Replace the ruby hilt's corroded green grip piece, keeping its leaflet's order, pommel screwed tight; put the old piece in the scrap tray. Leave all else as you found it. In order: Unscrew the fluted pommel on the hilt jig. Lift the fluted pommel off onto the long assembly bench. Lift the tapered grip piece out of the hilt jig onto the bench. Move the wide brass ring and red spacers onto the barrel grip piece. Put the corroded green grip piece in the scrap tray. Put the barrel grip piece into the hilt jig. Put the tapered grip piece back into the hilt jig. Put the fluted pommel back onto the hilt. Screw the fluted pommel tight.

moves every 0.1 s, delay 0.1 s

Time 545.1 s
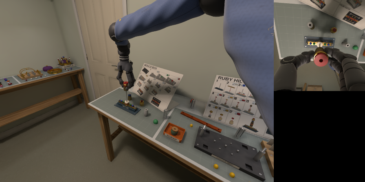C528 R480581421500600500582500442027t500474676i515524678m485525678e558474341 E502528

R499507498
R499507498
R499508498
R498512498
R498518499
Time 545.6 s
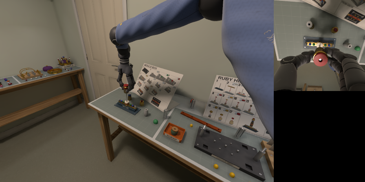C528 R481585421500600500582500442027t500474676i515524678m485525678e559476343 E502528

R499525499
R499530498
R499529498
R499524498
R499514498
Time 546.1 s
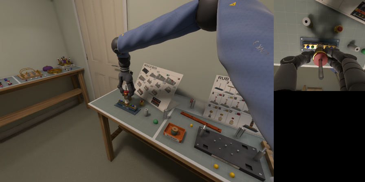C528 R480600421500600500582500442027t500474676i515524678m485525678e560485348 E502528

R498508498
R498504498e497503502
R499502498
hold
R499499498
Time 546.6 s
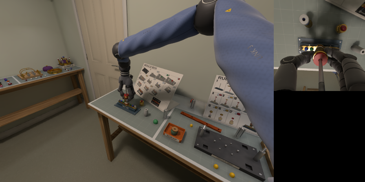C528 R480605421500600500582500442027t500474676i515524678m485524678e560486349 E502528

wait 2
R499499498t500506499i500495499m500495499
Rt500501500i500499500m500499500
Rt500499500i500502500m500502500
Rt500498500i500503500m500503500
Rt500497500i500504500m500504500
